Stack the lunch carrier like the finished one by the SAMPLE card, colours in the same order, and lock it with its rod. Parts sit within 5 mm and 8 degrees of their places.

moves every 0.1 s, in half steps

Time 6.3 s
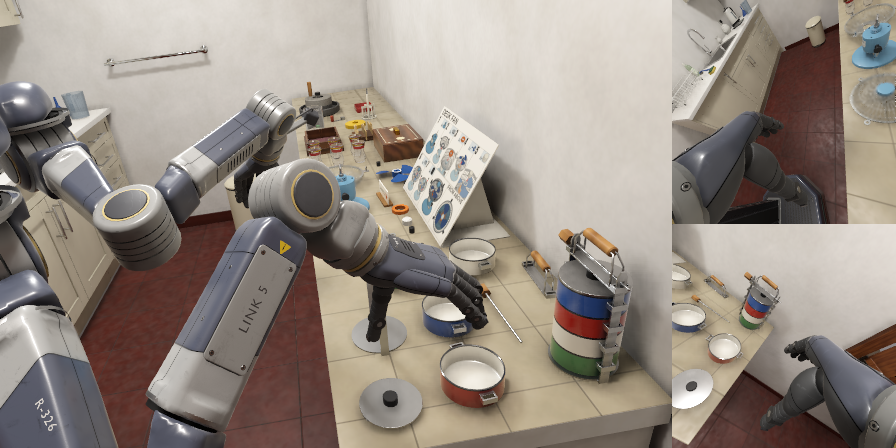C527 R515595362505600507598494518096t515488623i521606624m504606625r487607622l472604602e454587296 L455602476508600499565494424096t515512623i521394624m504394625r487393622l472396602e424568393

R496498502 L496500502
hold
L498500500i501500500r500511501l500502501
R498498500 Li502500500m501500500r500542494l502524507
Li502500500m502500500r502563467l506554496
Lr503551448l507561468
Ll505539455
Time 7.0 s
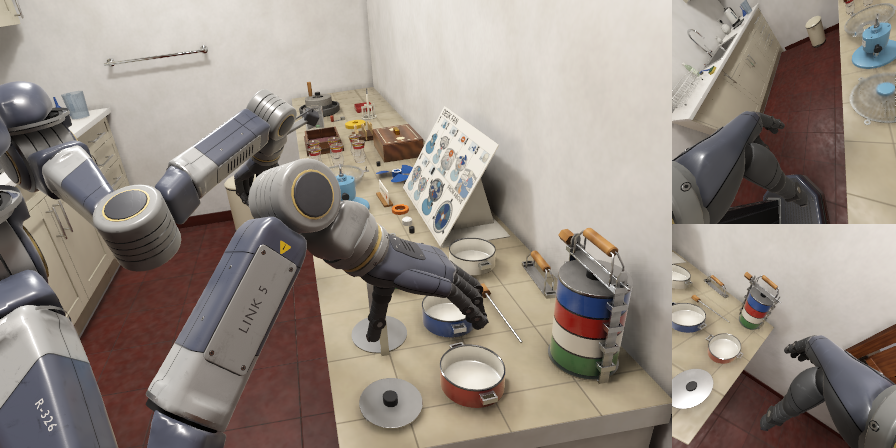C527 R515595362505600507598494519096t515488623i521606624m504606625r487607622l472604602e454587296 L456602476508600499565495424096t515512623i523395624m506394625r489457591l477450598e424568393

Ll501511465
Ll500499484
Lr500499495l500499494
Ll501500497
Ri501500500r500489501l500498501
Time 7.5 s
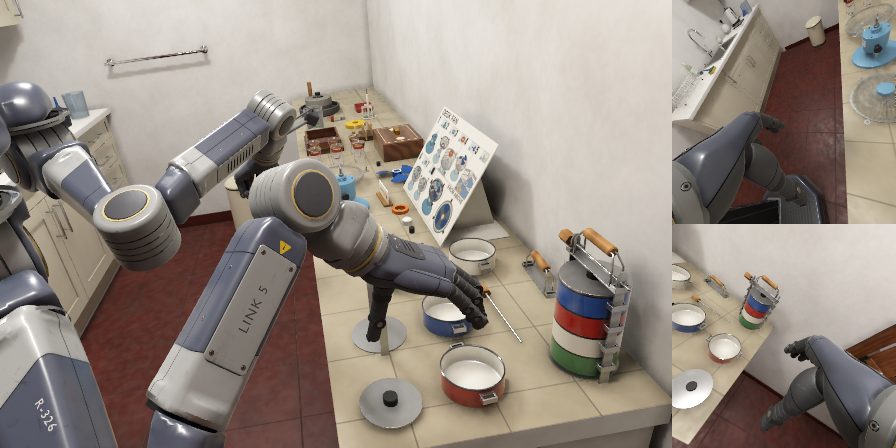C527 R515595362505600507598494519096t515488623i521606624m504606625r487607622l472604602e454587296 L456603476508600499565495424096t515512623i523394624m506394625r490460567l479461561e424568393

Ri502500500m501500500r500458494l502476507
Ri502500500m502500500r502437467l506446496
Rm502500500r503449447l507439468
Rr502477457l505461455
Rl501488464
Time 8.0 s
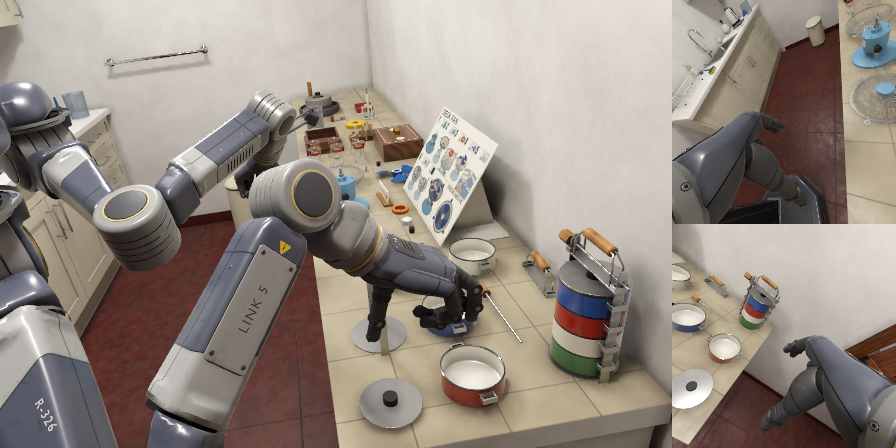C527 R515595362505600507598494519096t515488623i523606624m506606625r490540574l479538577e454587296 L456602476508600499565494424096t515512623i523394624m506394625r490460566l479461560e424568393

Rr500500496l500500486
Rt500501500i501498501m500499500r500501495l500501494
R494496508500496496500t500509501i500488501m500491500
R490494518502490492500t500511501i500486501m500488500
R486492528502484486500t500514501i500488500m500488500r500500499
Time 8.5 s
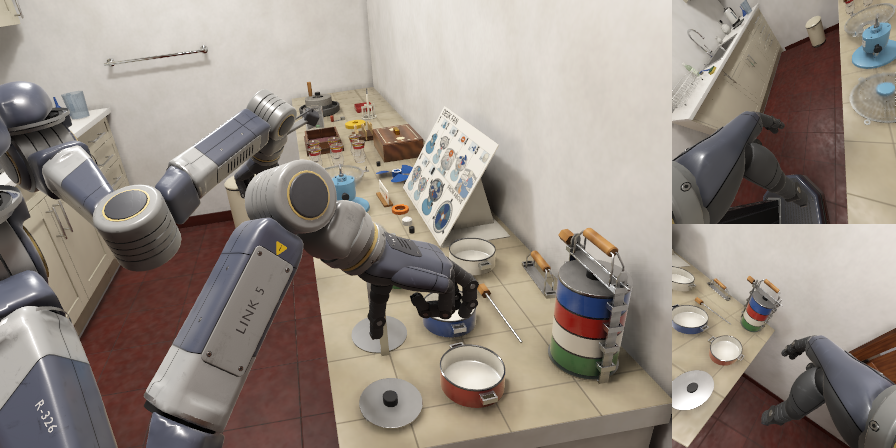C527 R515594364507599508597491522086t515495624i523594626m506598625r490541567l478539560e454588296 L456603476508600499565495424096t515512623i523394624m506394625r490460566l479461560e424568393

R482492536502478482500t500512500i500490499m500488500
R481490540504476482500t500513500i500489500m500488500
R481490538504476482500t500513500i500488500m500488500
R483490538504476480500t500513500i500488500m500488500
R482490536504476482500t500511500i500488500m500488500e486514498
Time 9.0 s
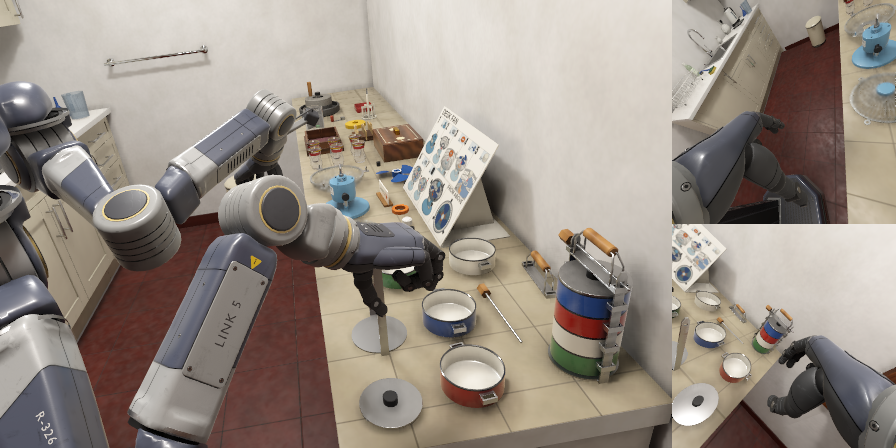C527 R511592375522596514587474542048t515515624i523577625m506580625r490540566l478539560e450594297 L455602476508600499565494424096t515512623i523394624m506394625r490460566l479461560e424568393

R484492530502480486500t500509500i500495500m500489500e490508498
R488494524502486488500t500502500i500496500m500495500e492508500
R492496516502490492500t500503500m500497500
R494498506t500503499i500497499m500498499l501500499
Rt501513497i500493499m500493498r500500497l501501498
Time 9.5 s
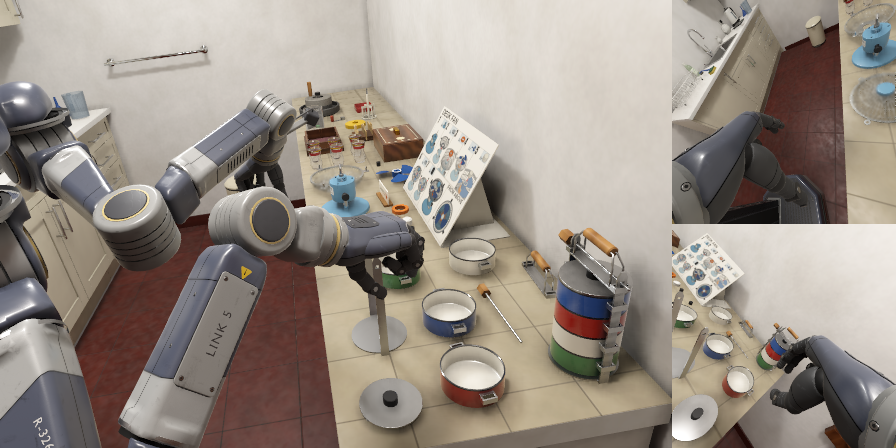C527 R509591380529594519578466552031t515523624i523569625m506570625r490540566l478539560e448595296 L456603476508600499565495424096t515512623i523394624m506394625r490460566l479461560e424568393

Rt500503500i500498500m500498500r500500499l500500499
Rt501509498i500496499m500496499r500500498l500501498
Rt499494502i500504501m500504501r500500501l500500501
hold
R496498502
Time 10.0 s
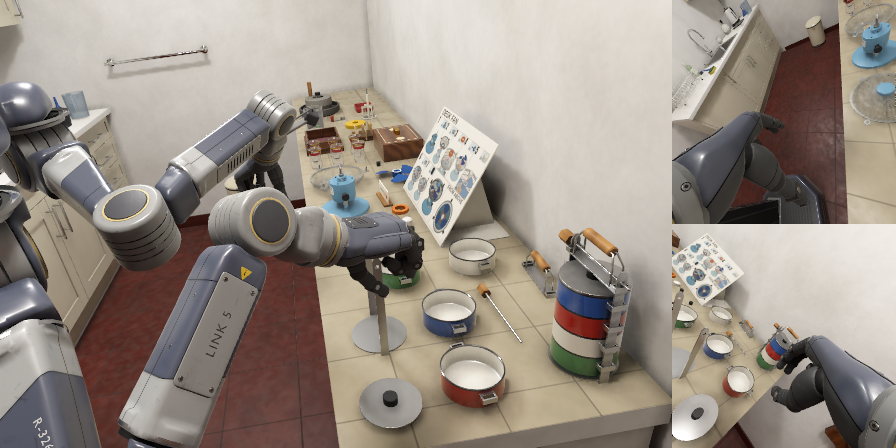C527 R509591380529594519578466552028t515526625i523569626m506569625r490540566l479539559e448595296 L456602476508600499565495424096t515512623i523394624m506394625r490460566l479461560e424568393

Rr500500501
Rt500499500
R496498502
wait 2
L496498504500498498500
L498496508502496496500
L498492512504494492500e504510508
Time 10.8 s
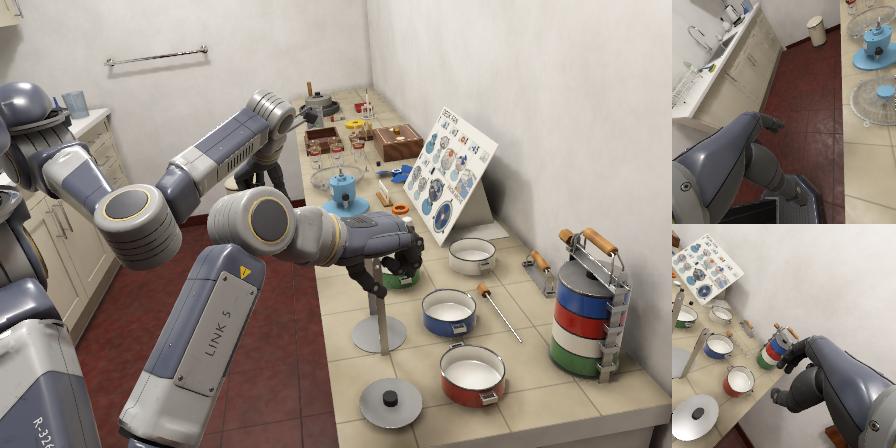C527 R509591380529594519578466552030t515524625i523569626m506570625r490540566l479539559e448595297 L456602477510599501566494425096t515512623i523394624m506394625r490460566l479461560e425568393

L498488518506492490500e506518514
L498484524508488486500e506518514
L500482530510484482500e508520518
L500476534512484478500e508526522
L500472536514482476500e508530526
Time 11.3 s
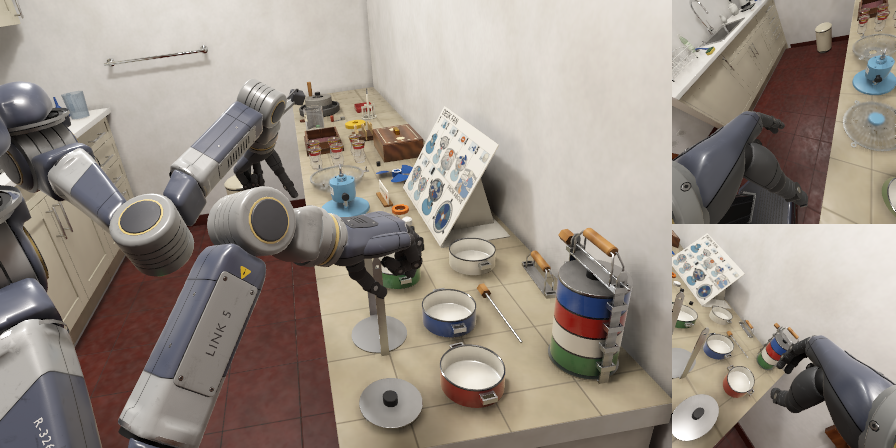C527 R509591380529594519578466552030t515524625i523569626m506570625r490540566l479539559e448595297 L457597485525596512574489434096t515512623i523394624m506394625r490460566l479461560e426574397

L500468536514480472500e508534530
L503464538516480468500e506538534
L505458538518482466500e505542538
L504454536520484464500e503544542
L506452532519484460500e501546544
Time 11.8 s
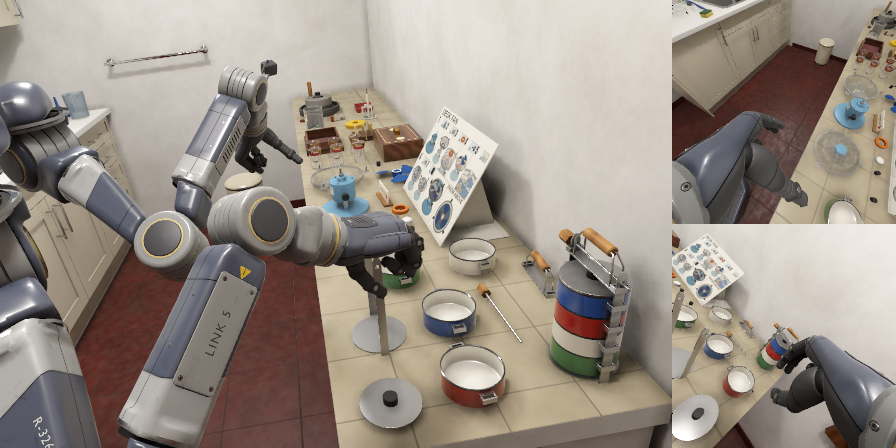C527 R509591380529594519578466552030t515524625i523569626m506570625r490540566l479539559e448595297 L460585495550580534579474445096t515512623i523394624m506394625r490460566l479461560e428585407

L508450526519486458500e499546550
L512448518519492460500e493550552
L516450508519498460500e489550552
L526452496517506460500e485550554
L544458481518524466500e481548556
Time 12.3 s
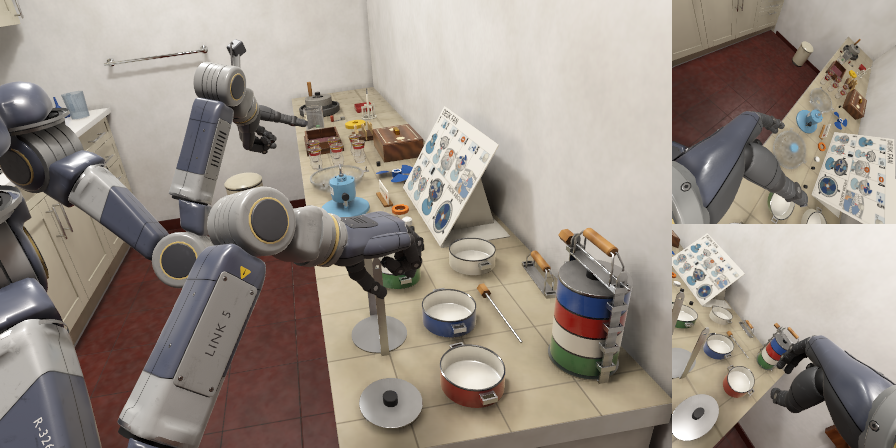C527 R509591380529594519578466552030t515524625i523569626m506570625r490540566l479539559e448595297 L467570497575548546566455439096t515512623i523394624m506394625r490460566l479461560e425598421

L566470463518542480500e479542554
L583482447518558492500e481534548
L589492433518568502500e483526544
L587500419522574508500e483522540
L579506409524576510500e485520540
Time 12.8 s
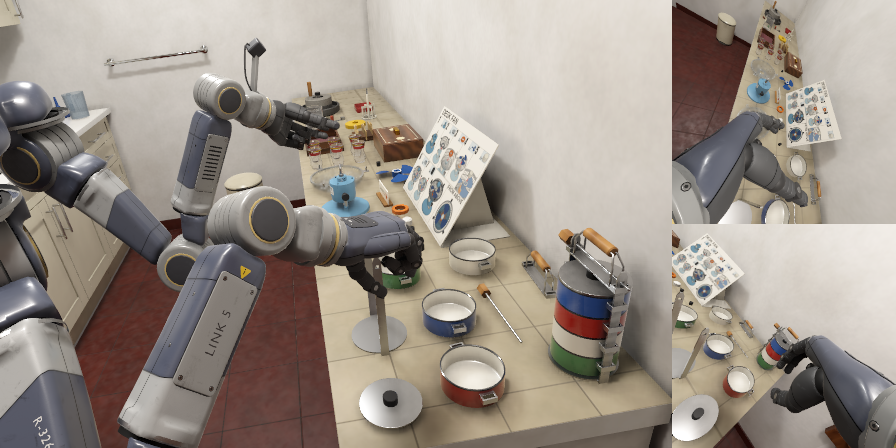C527 R509591380529594519578466552030t515524625i523569626m506570625r490540566l479539559e448595297 L492567478591542502517468407096t515512623i523394624m506394625r490460566l479461560e420607434

L565506409528578512500e489516546
L549496421538578513500e495506558
L529482450552572513500e503494572
L512472484562564513500e507484582
L500470506568558515500e507478588
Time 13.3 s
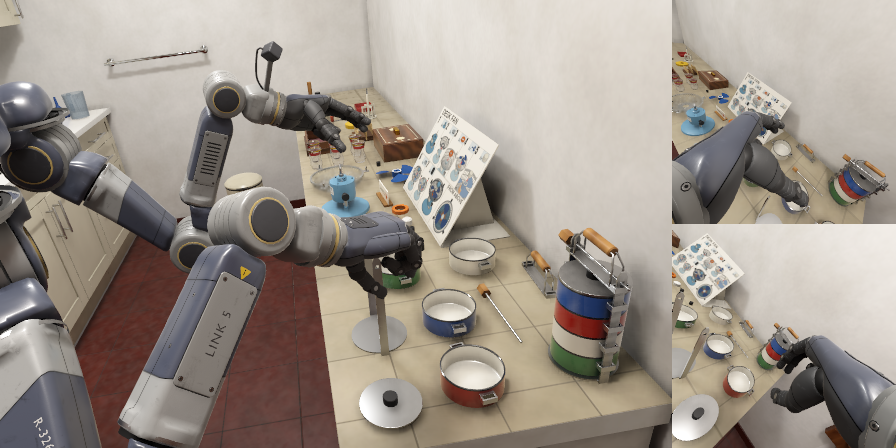C527 R509591380529594519578466552030t515524625i523569626m506570625r490540566l479539559e448595297 L501564462572563471455510411096t515512623i523394624m506394625r490460566l479461560e419608451

L492476514570554515500e501474590
L484486520572550517500e489474590
L480494524568544515500e479474590
L478496528558536511500e469476586
L476496530546526505500e461478583
